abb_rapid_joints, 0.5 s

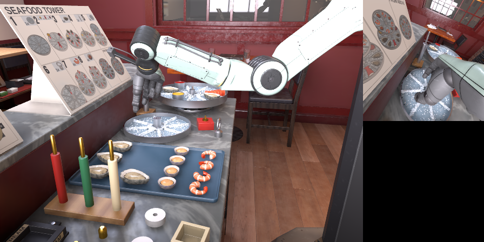R joints 28 44 68 -43 -106 99, 611 -443 108, 17 -21 -96, -72 -69 2, 33, tips 19 20 149, 20 92 150, 7 53 90, -13 48 79. Torso joints 603. Base. Camera 959 430 404, -47 -81 -36, -86 50 0
MoveAbsJ [27.5,43.7,68.0,-43.0,-105.7,99.3], vmax, fine, tool0;
g_MoveTo 32.8;
Set_thumb [19.3,20.4,148.9];
Set_index [19.7,91.9,150.4];
Set_middle [7.5,52.6,89.6];
Set_ring [-13.2,48.1,79.4];
Set_torso [602.7];
Set_base [0.0,0.0,0.0];

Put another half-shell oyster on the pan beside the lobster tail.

MoveAbsJ [17.0,49.1,50.3,-41.7,-100.6,115.0], vmax, fine, tool0;
g_MoveTo 32.6;
Set_thumb [19.4,20.5,148.9];
Set_index [19.6,92.0,150.4];
Set_middle [7.4,52.7,89.7];
Set_ring [-13.2,48.1,79.5];
